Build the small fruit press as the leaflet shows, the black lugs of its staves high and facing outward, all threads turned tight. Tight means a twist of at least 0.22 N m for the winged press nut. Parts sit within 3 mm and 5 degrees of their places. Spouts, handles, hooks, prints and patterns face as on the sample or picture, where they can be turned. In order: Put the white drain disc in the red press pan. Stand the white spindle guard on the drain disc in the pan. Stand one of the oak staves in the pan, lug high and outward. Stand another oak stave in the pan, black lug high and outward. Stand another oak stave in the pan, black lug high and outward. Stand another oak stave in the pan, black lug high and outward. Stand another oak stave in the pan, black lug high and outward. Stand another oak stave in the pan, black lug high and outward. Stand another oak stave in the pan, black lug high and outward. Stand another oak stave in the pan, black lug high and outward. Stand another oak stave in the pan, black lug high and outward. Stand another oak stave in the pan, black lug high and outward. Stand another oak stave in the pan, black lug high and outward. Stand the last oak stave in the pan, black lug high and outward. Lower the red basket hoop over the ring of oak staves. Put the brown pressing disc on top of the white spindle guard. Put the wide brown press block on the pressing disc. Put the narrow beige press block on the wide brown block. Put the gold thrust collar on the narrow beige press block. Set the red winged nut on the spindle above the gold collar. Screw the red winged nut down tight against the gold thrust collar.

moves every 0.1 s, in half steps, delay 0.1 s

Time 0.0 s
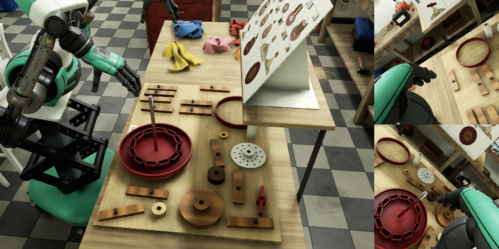C541 R451626431501600500600499502096t515488623i521606624m504606625r487607622l472604602e378644410 L475619528500600500400500499096t515512623i521394624m504394625r487393622l472396602e421606600

hold
E503490
E509467
E516442
E519430
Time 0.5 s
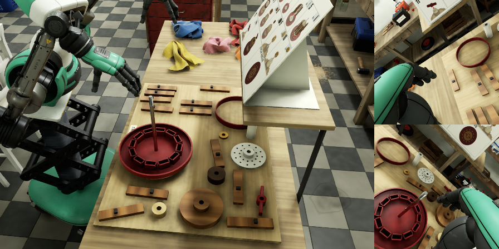C541 R451626431501600500600499502096t515488623i521606624m504606625r487607622l472604602e378644410 L475619528500600500400500499096t515512623i521394624m504394625r487393622l472396602e421606600

E516441
hold
hold
hold
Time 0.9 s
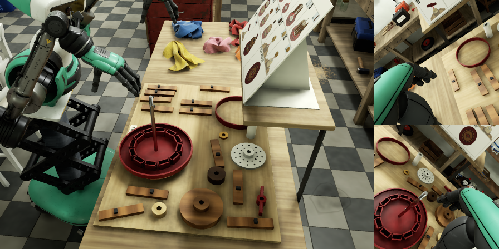C541 R451626431501600500600499502096t515488623i521606624m504606625r487607622l472604602e378644410 L475619528500600500400500499096t515512623i521394624m504394625r487393622l472396602e421606600

hold
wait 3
E511508
E536527
E567552
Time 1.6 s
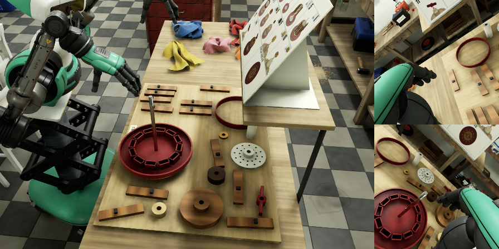C541 R451626431501600500600499502096t515488623i521606624m504606625r487607622l472604602e378644410 L475619528500600500400500499096t515512623i521394624m504394625r487393622l472396602e421606600

E590570
E594572
E574557
hold
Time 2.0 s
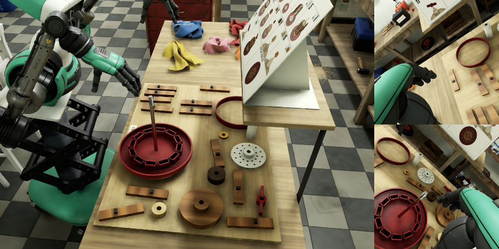C541 R451626431501600500600499502096t515488623i521606624m504606625r487607622l472604602e378644410 L475619528500600500400500499096t515512623i521394624m504394625r487393622l472396602e421606600

hold
hold
hold
hold
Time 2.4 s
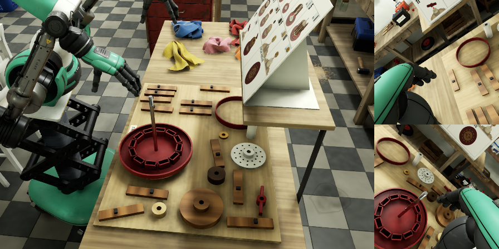C541 R451626431501600500600499502096t515488623i521606624m504606625r487607622l472604602e378644410 L475619528500600500400500499096t515512623i521394624m504394625r487393622l472396602e421606600

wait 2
Lm500501500
Li498500500m500515500r500508501l500502501
Li496500500m500547485r500538496l502520507
Li495500500m501555465r502563471l505552498
Lm502543453r502554450l507562471
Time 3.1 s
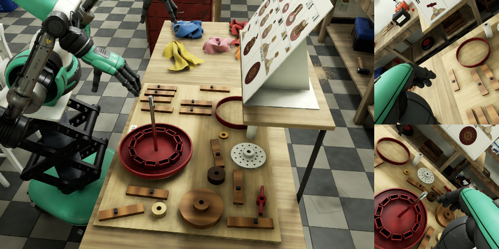C541 R451626431501600500600499502096t515488623i521606624m504606625r487607622l472604602e378644410 L475619528500600500400500499093t515512623i519394624m504413624r487406623l472401605e421606600

Li498500500m502518464r503528451l505542452
Lr501505472
Lm501501494l501500484
Lr500499497l501500498
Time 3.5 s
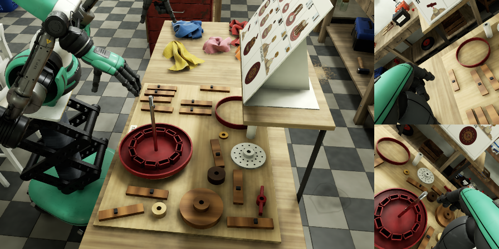C541 R451626431501600500600499502096t515488623i521606624m504606625r487607622l472604602e378644410 L475619528500600500400500499072t515512623i516395624m506456576r490460568l478461563e421606600

Ll500500498 B500498500
Lr500500499 B502491498
Ll500499497 B503481496
B505471494
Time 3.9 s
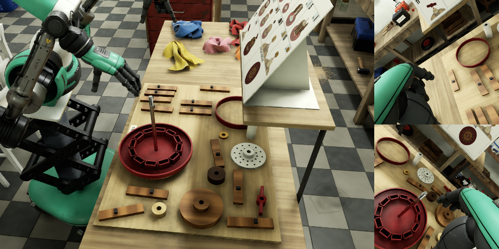C541 R451626431501600499600499501096t515488623i521606624m504606625r487607622l472604602e378644409 L475619527500600499400500499072t515512623i516395624m507456574r490459566l479461561e421606599

B506462493
R500502492 L500500492 B508454491
B509447490
B510442488
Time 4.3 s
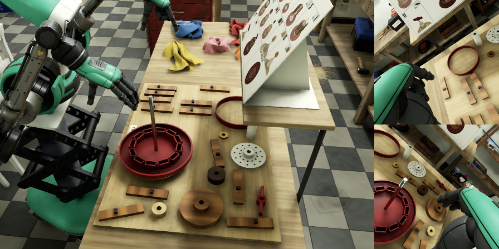C541 R452626414501600499600499499096t515488623i521606624m504606625r487607622l472604602e378644393 L478619509500600499400500501072t515512623i516395624m507456574r490460566l479461559e425606583

B511438488
B511436487
B511435487
B510436487
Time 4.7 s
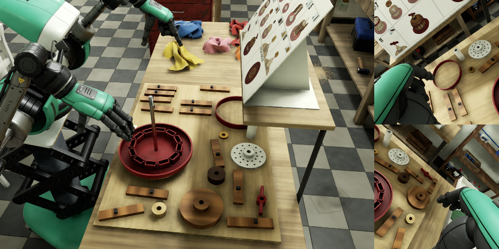C541 R452626385501600500600499496096t515488623i521606624m504606625r487607622l472604602e378644367 L481619479500600500400500505072t515512623i516395624m507456574r490460566l479461559e431606555

B510438488
B510443489
B509449490
B507456491
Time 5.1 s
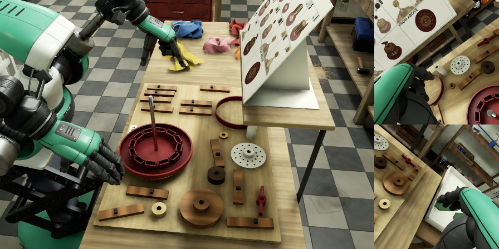C541 R451626355501600500600499492096t515488623i521606624m504606625r487607622l472604602e376644340 L483619448500600500400500508072t515512623i516395624m507456574r490460566l479461559e436606526

B506463492
B505473494
B503483497
hold
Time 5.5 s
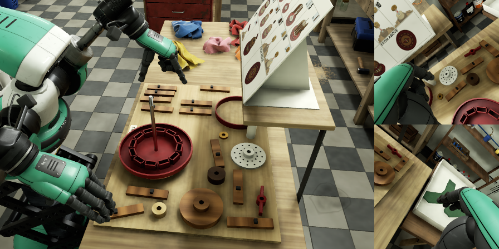C541 R449626335501600500599499490096t515488623i521606624m504606625r487607622l472604602e374644323 L484619428500600500401500511072t515512623i516395624m507456574r490460566l479461559e439606507

hold
hold
hold
hold
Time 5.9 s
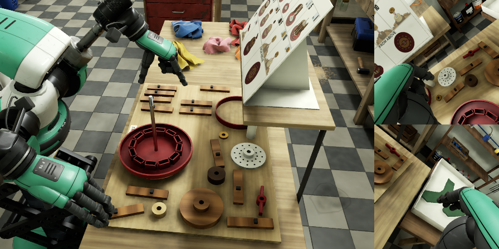C541 R449626336501600500599499490096t515488623i521606624m504606625r487607622l472604602e374644322 L484619429500600500401500511072t515512623i516395624m507456574r490460566l479461559e439606507

hold
hold
hold
hold
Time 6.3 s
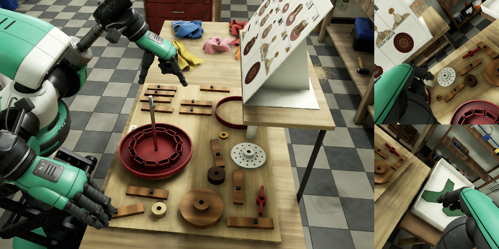C541 R449626335501600500599499490096t515488623i521606624m504606625r487607622l472604602e374644322 L484620428500600500401500511072t515512623i516395624m507456574r490460566l479461559e439606507

hold
hold
L506506503490492505500t500495501i500505501
L513514507477482510500t500489501i500511501
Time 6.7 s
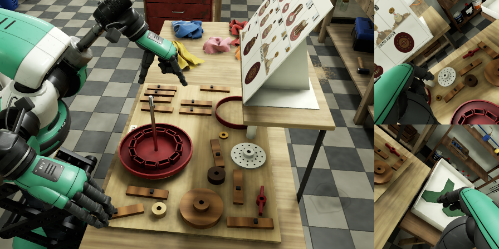C541 R449626335501600500599499490096t515488623i521606624m504606625r487607622l472604602e374644322 L484620428500600499401500510072t515512623i516395624m507456574r490460566l479461559e439606507

L524524516456468523500t500489501i500511501
L530530521439456532500t500487500i500512500
L531528525432448539500t500487500i500513500
L527522523434448541500t500487500i500513500
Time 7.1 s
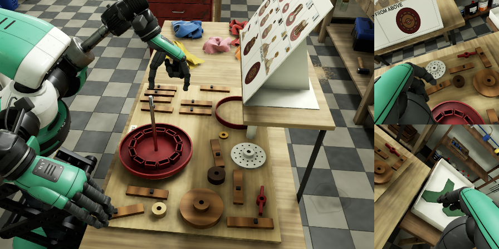C541 R449626335501600500599499490096t515488623i521606624m504606625r487607622l472604602e374644322 L489625430487592464402482488049t515498624i516410625m507456574r490460566l479461559e443612515

L522516522436448545500t500492500i500508500
L520514520437448549500t500488500i500511500m500500499r500500499l500500499
L520510520437448553500t499500500i500502500m499500500r500500499l500501500
L518506520438450557500t500497500i500503500r500500501e498548557
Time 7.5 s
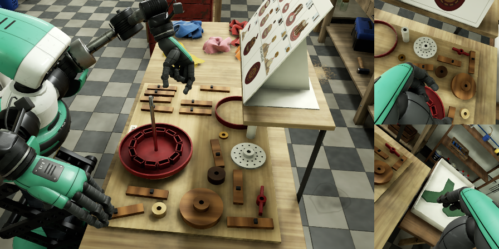C541 R449626335501600500599499490096t515488623i521606624m504606625r487607622l472604602e374644322 L494627433484555418428437472028t515484624i516424625m506456574r490460566l479461559e446626531

L516502518438452559500t500495499i500507499r500500501e494546555
L516500518438454561500t502479496i502522495m500500497r500500498l501499498e493548551
L516494516438456563500t500499500i499500500m501500500r500500499l500499500e491544545
L516496516441458567500i499492501
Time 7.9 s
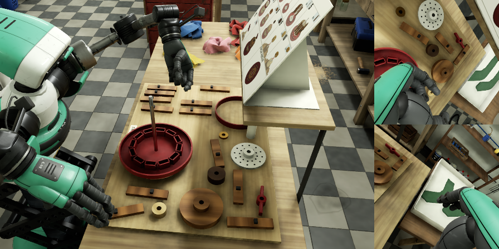C541 R449626335501600500599499490096t515488623i521606624m504606625r487607622l472604602e374643322 L498625436499515401464408487012t516474623i517436623m506456573r490460565l479461558e445633539

L516492514443462566500m500500502r500500501
L516492514443466566500
L514490515443468566500
L513492513445470568500
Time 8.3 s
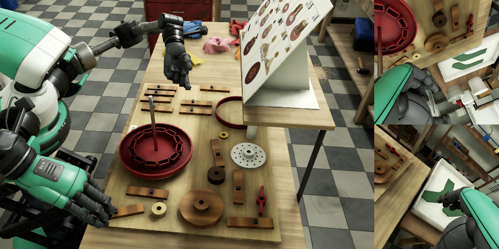C541 R449626335501600500599499490096t515488623i521606624m504606625r487607622l472604602e374644322 L502622439527479406510404524027t515482624i515424625m506456574r490460566l478460559e443642547

L513492511443472570500
L515492510441474572500
L515494510442476576500
L515498510444478576500
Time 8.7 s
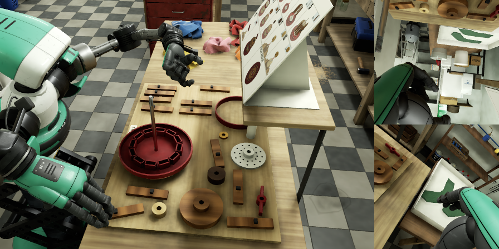C541 R449626335501600500599499490096t515488623i521606624m504606625r487607622l472604602e374644322 L507620442559467427544437564027t515483624i515424625m506456574r490460566l478460559e440648552

L511502505456484561500
L506500503470488541500
L502500502484494520500
L500500500495498507500
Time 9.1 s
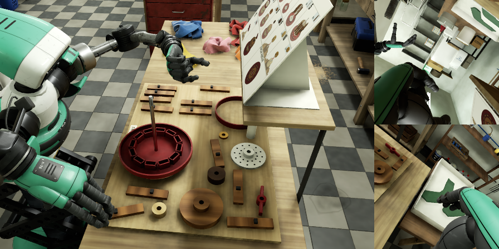C541 R449626335501600500599499490096t515488623i521606624m504606625r487607622l472604602e374644322 L510620444578476443553478582027t515483624i515424625m506456574r490460566l478460559e438650555

hold
L500498500
L505492506496496498500
L531454527475478493500
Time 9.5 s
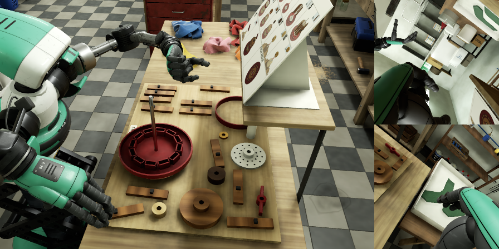C541 R449626335501600500599499490096t515488623i521606624m504606625r487607622l472604602e374644322 L510620444579476443553479582027t515483624i515424625m506456574r490460566l478460559e437650555

L560414554452458487500
L567398582440446482500
L556406595438446486500
L538436574448464505500e500496500
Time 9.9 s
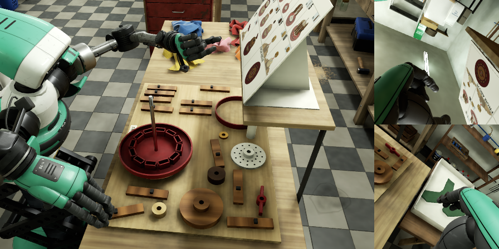C541 R449626335501600500599499490096t515488623i521606624m504606625r487607622l472604602e374644322 L521603457587456480526506596027t515483624i515424625m506456574r490460566l478460559e437650555

L521468546460486524500e496478500
L513492527466498540500e488462505
L508498523467502548500
L506514517470502555500
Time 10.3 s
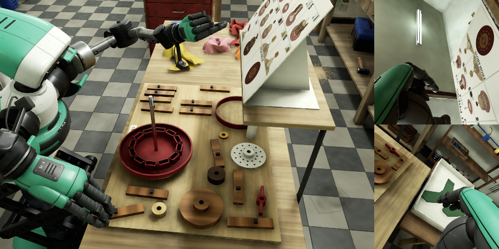C541 R449626335501600500599499490096t515488623i521606624m504606625r487607622l472604602e374643322 L526598468596471500511537592027t515483624i515424625m506456574r490460566l478460559e436646556

L503524514472504559500
L497534510476504561500
L491542509480504562500
L481552506485506566500
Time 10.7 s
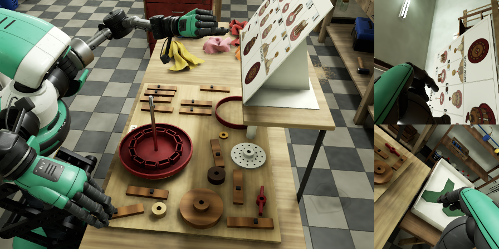C541 R449626335501600500599499490096t515488623i521606624m504606625r487607622l472604602e374643322 L527605470599512499494555584027t515483624i515424625m506456574r490460566l478460559e431636558

L473560507489508569500
L463564510493510571500
L455564511497512571500e485492508
L442566518502514574500
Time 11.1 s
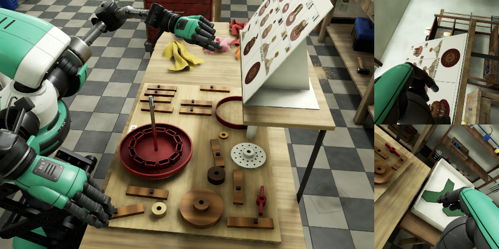C541 R449626335501600500599499490096t515488623i521606624m504606625r487607622l472604602e374643322 L520619472582557492472552581027t515483624i515424625m506456574r490460566l478460559e425628559

L427570532506518582500
L416566547509520584500
L414558561510518581500
L419550575510516577500e495506507
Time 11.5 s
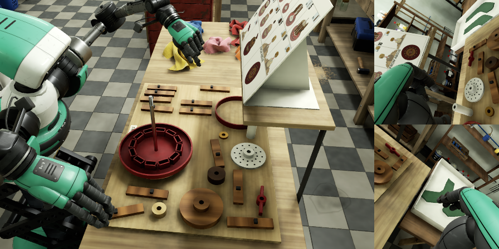C541 R449626335501600500599499490096t515488623i521606624m504606625r487607622l472604602e374644322 L504635480539592489460528587027t515483624i515424625m506456574r490460566l478460559e424630561

L426542584510512575500e495508507
L438540583502506580500e502510502
L449542574491500587500e510516499
L471536547480492582500
